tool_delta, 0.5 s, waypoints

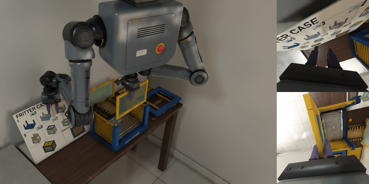R 16 868 1203, 0 100 1, -75 0 66, 12. L -402 946 1138, 0 100 0, 97 0 25, 32. Base. Camera 1195, 4 57 82, 100 -7 0

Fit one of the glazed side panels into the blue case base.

R503490637500501498496 L500500500500500500500 B500500500
